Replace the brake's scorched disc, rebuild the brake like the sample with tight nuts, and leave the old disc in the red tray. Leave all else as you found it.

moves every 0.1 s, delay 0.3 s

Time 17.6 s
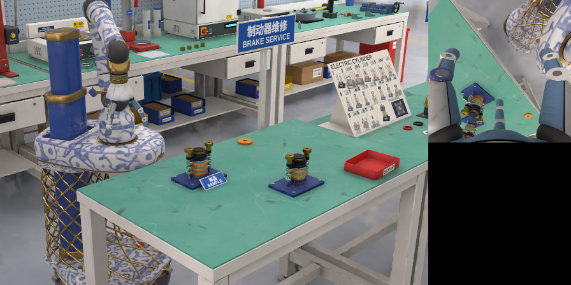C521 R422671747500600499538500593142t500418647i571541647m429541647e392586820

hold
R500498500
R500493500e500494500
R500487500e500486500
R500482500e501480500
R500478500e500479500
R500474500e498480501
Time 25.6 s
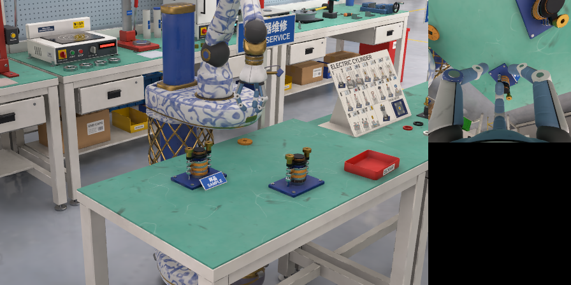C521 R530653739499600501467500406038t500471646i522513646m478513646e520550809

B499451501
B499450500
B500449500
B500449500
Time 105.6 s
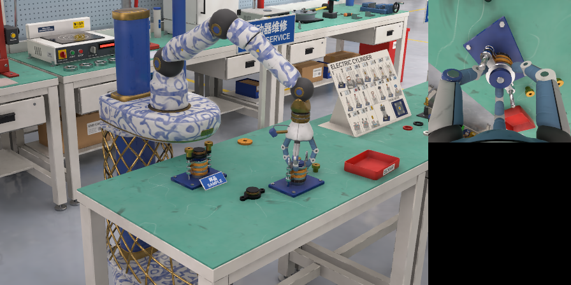C521 R569692714501600500530500596048t500470646i528516646m471516646e508584744

R497473499503500495500
R489480494
R479486489500500501500
R470493485499500504500
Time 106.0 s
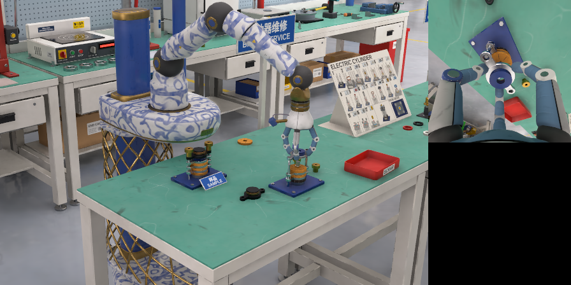C521 R569681714505600502530496595048t500470646i529515646m471517646e502578745

R464499481498500504500i475489489
R461501479498500503500
R461502480499500502500
R462508481499500503500
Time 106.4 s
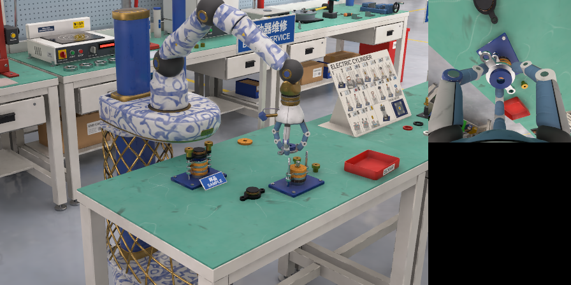C521 R557678708502600501530499595048t500470646i529515646m471517646e496574745

R465515482498500504500
R472526485499500502500
R478533489501500499500
R485532493
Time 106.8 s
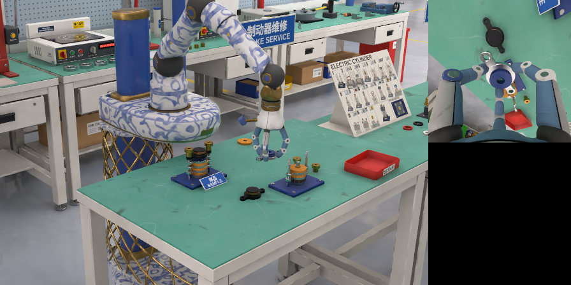C521 R540682699498600498530502595048t500470646i528516646m471517646e489572742

R490527495500500499500
R494519497500500499500
R496511498500500499500
R498504499500500499500
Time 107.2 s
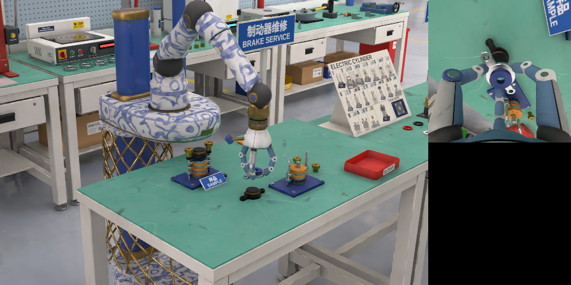C521 R533696695499600499530501595048t500470646i528516646m471517646e488579736

hold
hold
R500502499
R499505498t500517494i475489489m526487489
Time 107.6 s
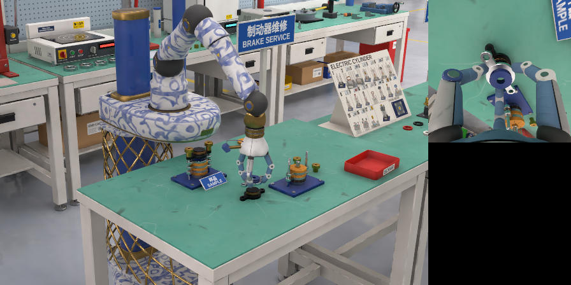C521 R532699695500600500530500595048t500470646i528516646m471517646e487580734

R499509499
R500511499500500499500
R501509500
R500506500
hold
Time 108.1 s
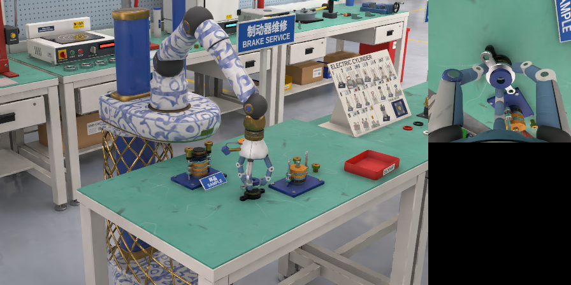C521 R532702694500600500530500595048t500470646i528516646m471517646e488583733

R500500500
hold
hold
Rt500509497i486495496m514493496
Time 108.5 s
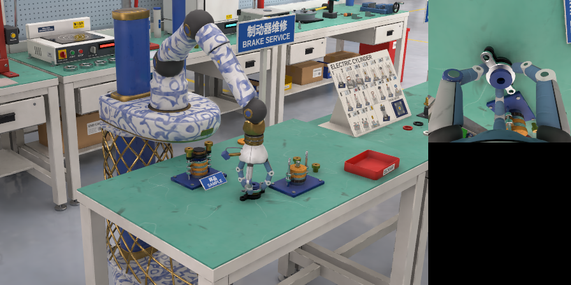C521 R532705694501600500530500595048t500470646i528516646m471517646e488584732

Rt500501500i499500500m501500500
Rt500499500i501500500m499500500
Rt500498500i501500500m499500500
R500501500t500498500i501500500m499501500
Rt500498500i502501500m498501500
Rt500492500i507504500m494504500
Rt500492500i506504500
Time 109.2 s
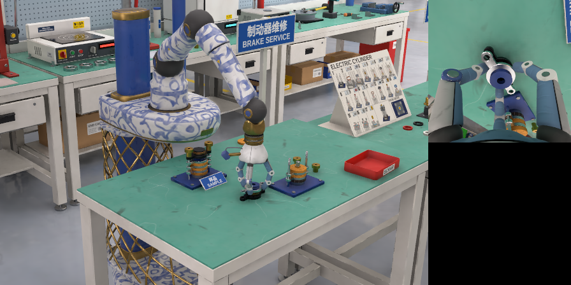C521 R532705694501600500530500595053t500468646i530517646m468518646e488584732

Rt500493500m497502500
Ri501501500
R500496500
R500490500
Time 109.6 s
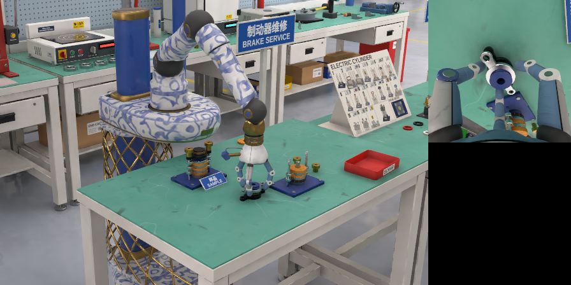C521 R532705694501600500530500595066t500460646i536520646m463521646e488584732

R500484500t500498500i501501500m499501500
R500478501
R503470503
R510463506
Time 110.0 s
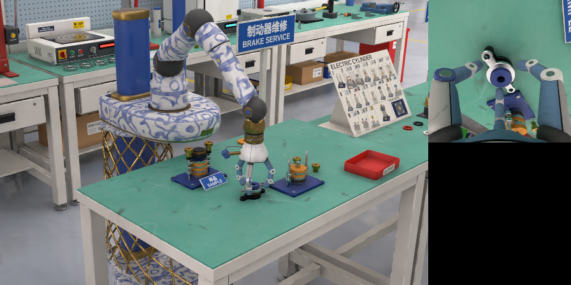C521 R532702694501600500530500595068t500458646i536521646m463521646e487582733

R520461510
R530463516
R540471521
R545483524
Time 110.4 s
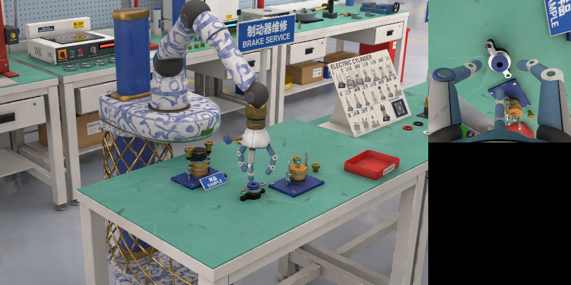C521 R535688696501600499530500595071t500457646i537522646m463522646e486574739

R548492526
R547495526
R539499521
R528506515
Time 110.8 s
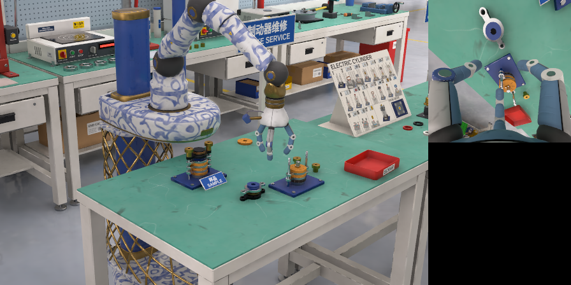C521 R553677706501600500530500595071t500457646i537522646m462522646e495573745

R517513509
R507519504
R502523500
R500523499
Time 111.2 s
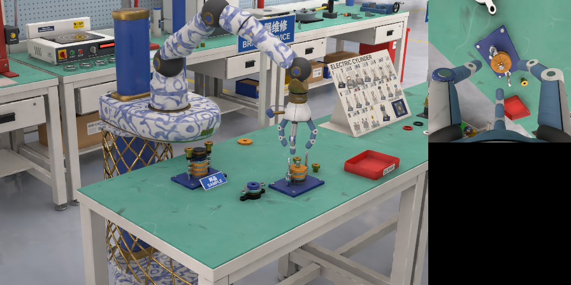C521 R568678714501600500530500595071t500457646i537522646m462522646e504578746

R499523500
R499522501
R500519500t500504500i496497500m504497500
R500513500
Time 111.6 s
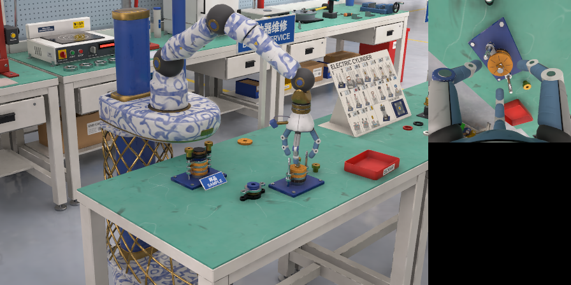C521 R570688714501600500530500595071t500457646i537522646m462522646e507583744

R500507500t500504500
Rt500504500i496498500m504498500
Rt500504500i496498500m504498500
Rt500504500i496498500m504498500
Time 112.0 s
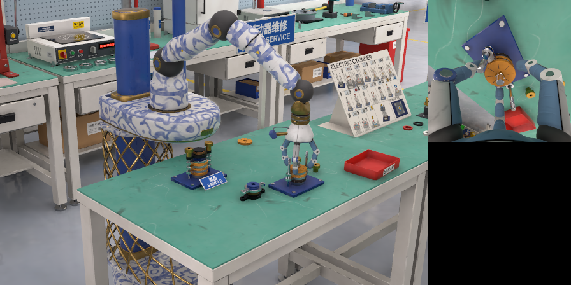C521 R569696715501600500530500595064t500460646i534520646m465520646e508586743

Rt500504500i501500500m504498500
Rt500504500i501500500m499500500
Rt500502500i495498499m504498499
Rt500506499i487493497m510494497
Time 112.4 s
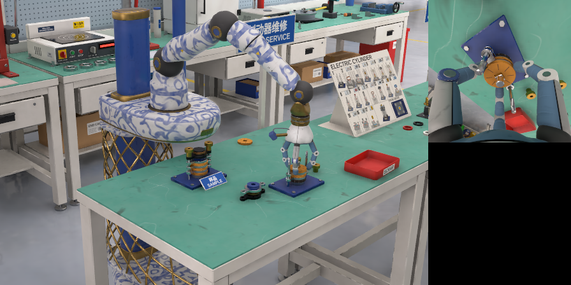C521 R570696715501600500530500595056t500465646i532518647m469518647e508586743

Rt500511497i482490494m517490494
R500497500t500512496i482490494m518490494
R500491500
R500484500i483491494
R499478500m517491494
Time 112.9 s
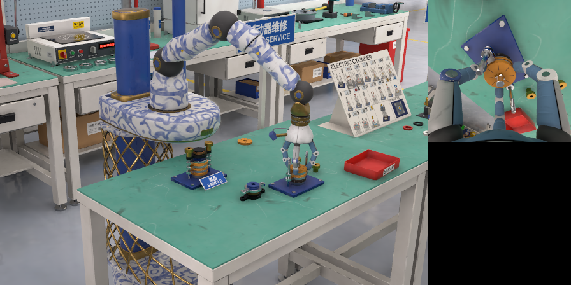C521 R570696715501600500530500595053t500466646i530517646m469517646e508586743

R499476500
R500475500
R497476499
R492478496
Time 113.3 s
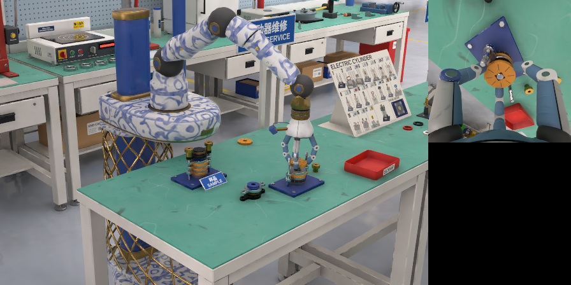C521 R569688714501600500530500595053t500467646i530517646m470517646e506582745

R482484490
R470494484
R460500478
R454502475e476489494
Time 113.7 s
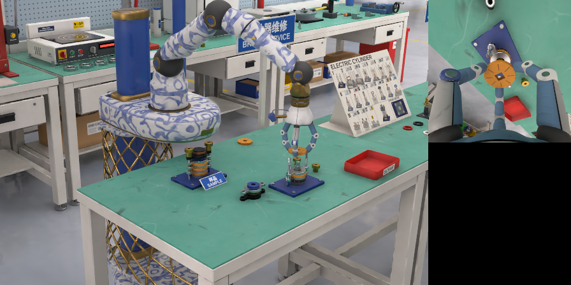C521 R567678713501600500530500596053t500467646i530517646m470517646e501576746

R453507476i482492494m518492494
R456516477
R462526480
R472532486
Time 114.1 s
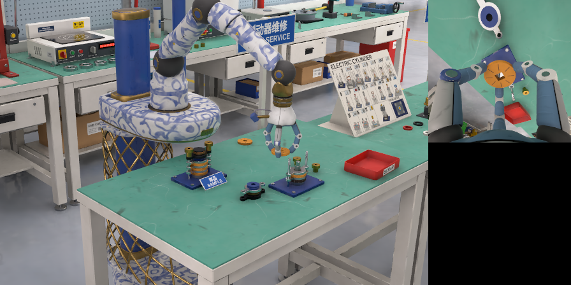C521 R549678703501600500530500595053t500467646i530517646m470517646e490572743

R482529491
R490521495
R495511498
R498504499
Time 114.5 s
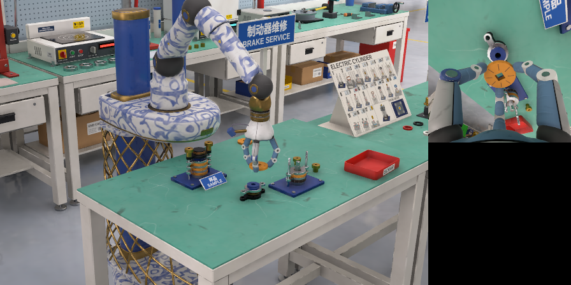C521 R534690696501600500530500595053t500467646i530517646m470517646e486576737

hold
hold
hold
R501502500
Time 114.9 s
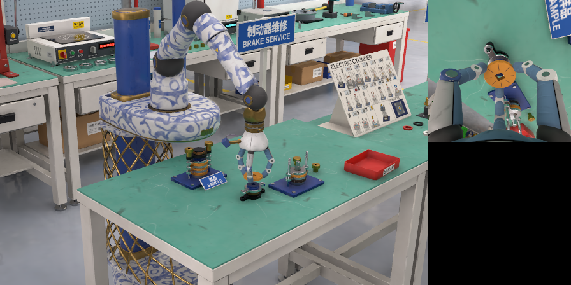C521 R532695695501600500530500595053t500467646i530517646m470517646e486578736

R501506500
R500509500
R500511500
R500509500
R500506500
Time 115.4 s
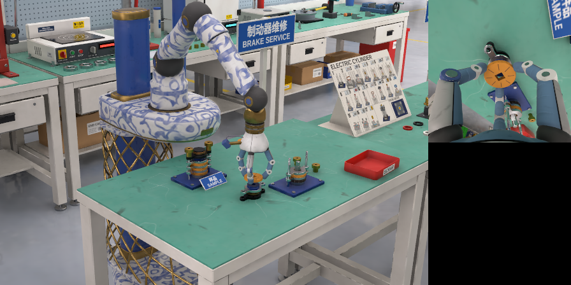C521 R532697695501600500530500595053t500467646i530517646m470517646e487579735

R500503500
hold
hold
Rt500506499i491496498m509496498
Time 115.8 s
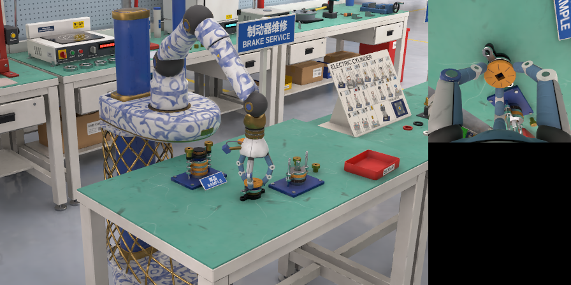C521 R532700695501600500530500595053t500467646i530517646m470517646e488581734

Rt500499500i499500500m501500500
Ri501500500m499500500
Rt500499500i501501500m499501500
Rt500498500i501501500m499501500
Rt500497500i502501500m498501500
Rt500492500i506504500m494504500
Ri506503500m495503500
hold
Ri502501500
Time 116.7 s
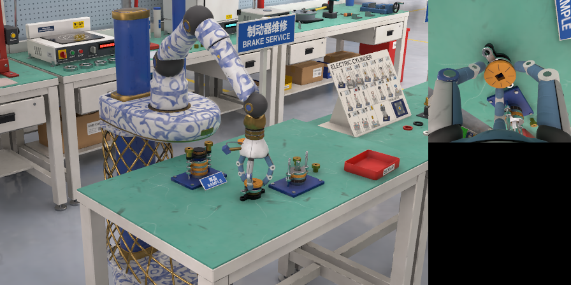C521 R532700695501600500530500595062t500461646i534520647m466520647e488581734

R500496500
R500489500
R501480501
R505470503
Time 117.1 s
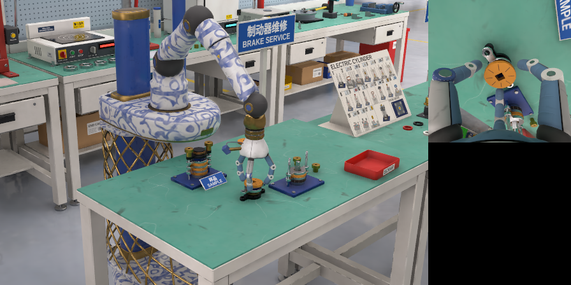C521 R532700694501600500530500595071t500457646i538522647m462522647e487581734

R514463508
R527460514
R539466520
R547479525
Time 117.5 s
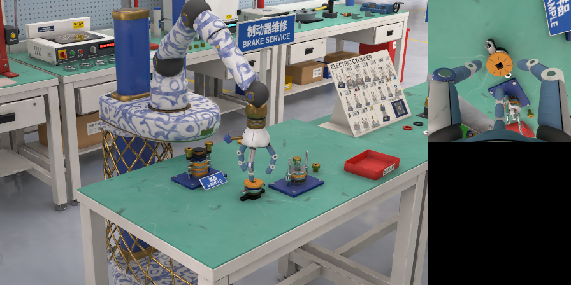C521 R535687696501600500530500595071t500457646i538522647m462522647e486574739

R551490527
R551494527
R543499523
R530507517
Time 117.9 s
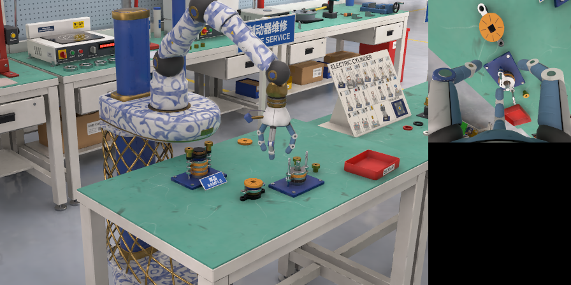C521 R555677707501600500530500595071t500457646i538522647m462522647e495573745

R518515510
R507521503
R501525500
R500525500
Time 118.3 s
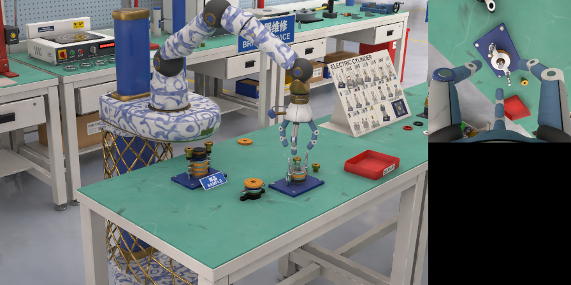C521 R569680714501600500530500595071t500457646i538522647m462522647e504578747

R500525500500500500500
R499525500
R499520500t500504500i496498500m504498500
R499515500
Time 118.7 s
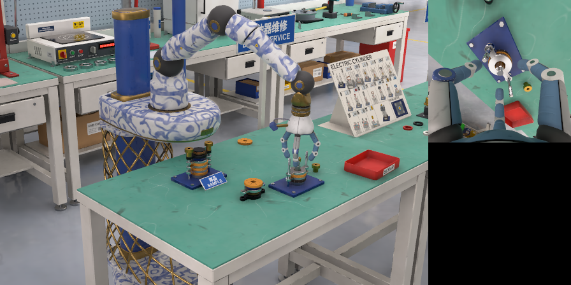C521 R570691715501600500530500595071t500457646i538522647m462522647e508584744

R500508500t500504500i496498500m504498500
R500503500t500504500i496497500m504497500
Rt500504500i496497500m504497500
Rt500504500i496497500m504497500
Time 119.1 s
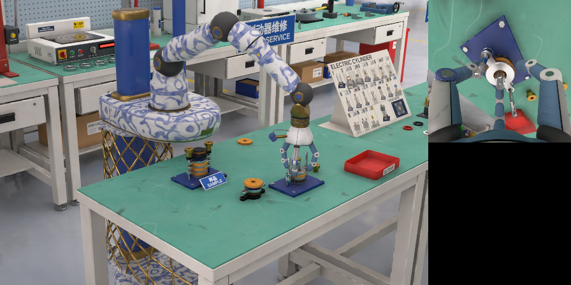C521 R569698715501600500530500595064t500460646i535520647m466520647e509587743

Rt500504500i495498500m505498500
Rt500504500i495498500m505498500
Rt500504500i499500500m500501500
Rt500501500i498499499m502499499
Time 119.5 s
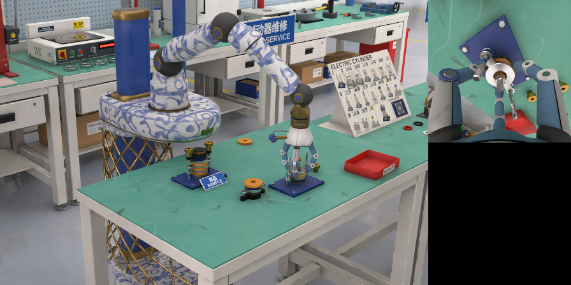C521 R569698715501600500530500595054t500465646i531517647m469517647e509587743

R500500500t500506499i490495497m510494497
Rt500511496i482490493m518489493
Rt500515494i478488491m522488491
hold
Rt500514495
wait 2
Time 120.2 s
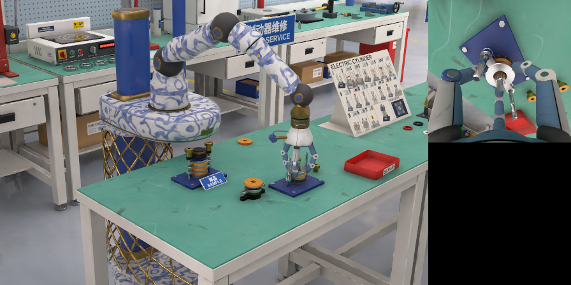C521 R569698715501600500530500595049t500469646i529516646m471516646e509588743

R500493500
R500486500
R500480500
R500475500
R500473500
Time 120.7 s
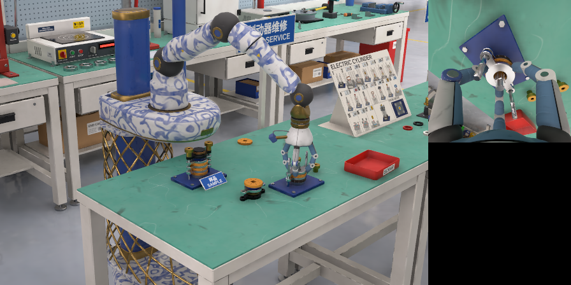C521 R570696715501600500530500595049t500469646i529516646m471516646e508586744

R499474500
R497474499
R492476496
R480485489
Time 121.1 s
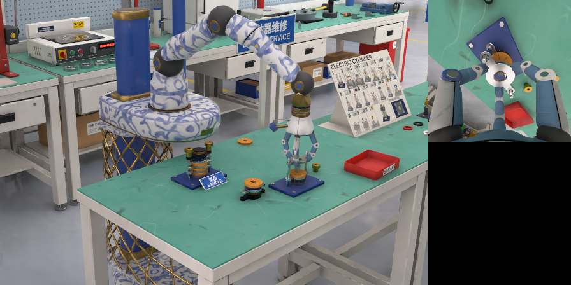C521 R569686715501600500530500595049t500469646i529516646m471516646e505580746

R468495483i479490492m522490492
R458499478
R452502475
R452507475
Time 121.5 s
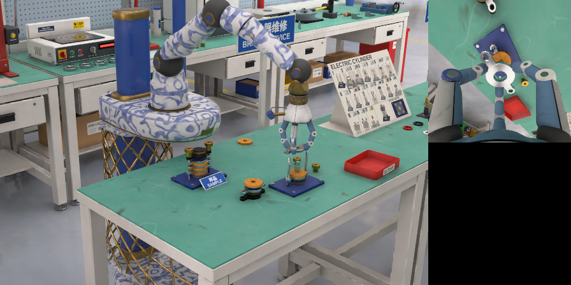C521 R563678711501600500530500595049t500469646i529516646m471516646e499575745

R457514478
R466524482
R474530486
R483525491i478491492
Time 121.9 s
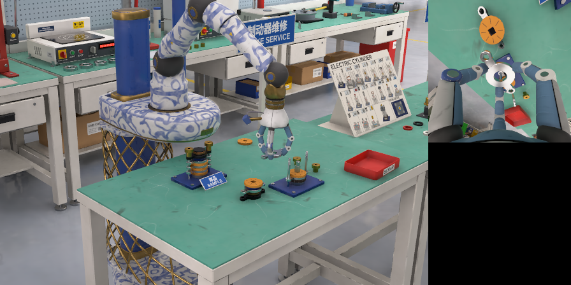C521 R543680700501600500530500595049t500469646i529516646m471517646e487572741

R490515496
R496507499
hold
R500499500
